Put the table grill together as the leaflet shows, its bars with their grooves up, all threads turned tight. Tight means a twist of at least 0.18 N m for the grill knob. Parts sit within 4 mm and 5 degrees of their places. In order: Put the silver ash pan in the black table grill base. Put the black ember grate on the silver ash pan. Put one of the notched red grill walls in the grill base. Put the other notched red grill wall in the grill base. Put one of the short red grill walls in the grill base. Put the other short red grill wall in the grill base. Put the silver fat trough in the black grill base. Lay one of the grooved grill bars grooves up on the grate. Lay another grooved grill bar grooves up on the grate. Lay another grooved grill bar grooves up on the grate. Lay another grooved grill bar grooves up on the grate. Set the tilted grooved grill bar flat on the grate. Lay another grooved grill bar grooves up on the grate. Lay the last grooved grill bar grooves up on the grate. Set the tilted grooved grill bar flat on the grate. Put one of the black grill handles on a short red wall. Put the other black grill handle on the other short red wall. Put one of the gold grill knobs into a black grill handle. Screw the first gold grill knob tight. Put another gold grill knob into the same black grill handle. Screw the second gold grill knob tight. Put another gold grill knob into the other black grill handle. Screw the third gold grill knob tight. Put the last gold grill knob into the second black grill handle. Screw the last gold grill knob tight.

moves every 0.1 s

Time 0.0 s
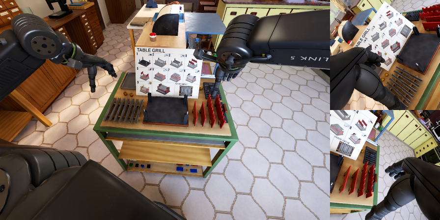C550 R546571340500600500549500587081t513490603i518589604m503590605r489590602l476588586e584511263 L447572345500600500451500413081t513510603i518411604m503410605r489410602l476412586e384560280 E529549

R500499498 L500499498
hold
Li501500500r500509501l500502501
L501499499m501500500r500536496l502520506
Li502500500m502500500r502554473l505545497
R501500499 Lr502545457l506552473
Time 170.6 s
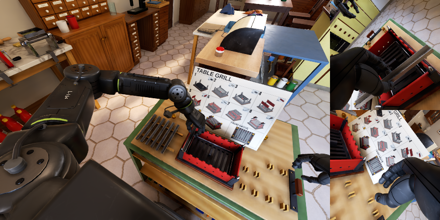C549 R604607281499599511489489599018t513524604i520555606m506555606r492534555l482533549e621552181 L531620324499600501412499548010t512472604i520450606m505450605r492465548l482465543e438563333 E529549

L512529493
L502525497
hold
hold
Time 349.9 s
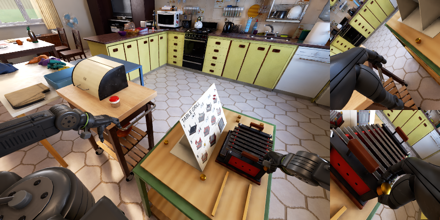C539 R605632321500600501542500591016t506524604i520550605m507555606r491536547l482535543e616556234 L441610349507599508442510419077t513505604i520416605m505416605r491466555l482467550e384557265 E536538

R502499498500519500500t517532485m497480490
R501499498500518500500
R500499498499518500500t518532485i497485494
R499499498499518500500
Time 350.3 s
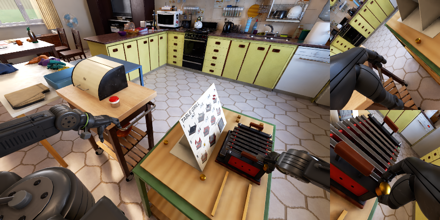C539 R606632321500600501561500579015t506525604i520551605m510554605r491536547l482535543e614557236 L440610349506599508442510419077t513505604i520416605m505416605r491466555l482467550e384557265 E536538

R499499498500515500500t519532485m494480490e495500509
R499499498500509500500t521532484m494480489 Le500504500
hold
hold
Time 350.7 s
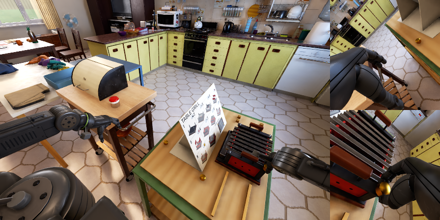C539 R606632321500600501570500571015t505525603i520551605m509554605r491536547l482535543e613558238 L440611349506599508442510419077t513505604i520416605m505416605r491466555l482467550e384558264 E536538

hold
Rt515524491i498489496m496484492
Rt505507499i499497499m499496499
Rt500499500i500501500m501500500
Rt501498500i499502500m501501500
Rt502498500i500502500m501501500
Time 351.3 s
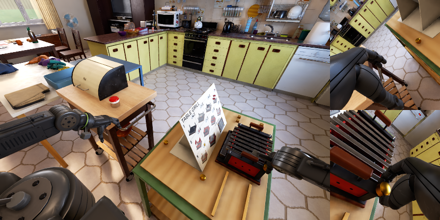C539 R606632321500600501571500571018t503524603i521553605m509556606r491536547l482535543e613557238 L440611349507599508442510419077t513505604i520416605m505416605r491466555l482467550e384558264 E536538

Rt502498500i500502500m500502499
Rt503494500i500506500m500505499r500500501l500500501
Rt505489501i500513500m499511499r500499503l500499503
Rt506491501i499511500m497509500
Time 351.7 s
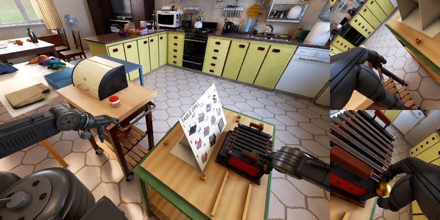C539 R606632321500600500571500570030t507518604i521560605m509562605r491536548l482535544e613558238 L440611349507599508442510419077t513505604i520416605m505416605r491466555l482467550e384558265 E536538

Rt505495501i499506500m497504500r500498505l501498504
Rr500500503l500500503
Rt502500500m499499500r500500503
Rr500500503l500500501
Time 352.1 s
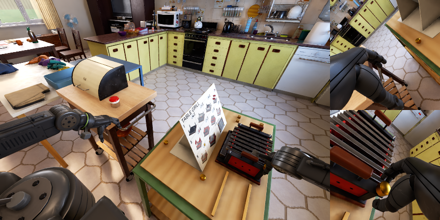C539 R606632321500600500571500570041t512513604i520566605m506566605r491535553l481534548e613558238 L440611349507599508442510419077t513505604i520416605m505416605r491466555l482467550e384558265 E536538

Rr500500502l500500501
hold
Rr500500501l501500501
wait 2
R500483497 L508488496500501500500t500495500i500504500m500503500
R501468493500498500500l500499501 L519479494500503500500t500490500i500509500m500509500
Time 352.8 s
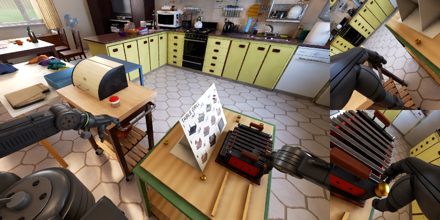C539 R606629320500600500571500570040t512513604i520566605m506566605r491534555l482533549e614557238 L442609348507599508441510420072t513503604i520419605m505418605r491466555l482467550e384558264 E536538

R502461479501492500500e513476472 L535484490500505501500t500487500i500512500m500512500
R503465464502486499500e518477456 L549497486500507501500t500487500i500512500m500512500
R503475452502481499500e520483443 L558509483499508501500t500498500i500501500m500501500
R503483447503479499500e518490435 L560513483499509501500t500493500i500503500m500503500r500500499
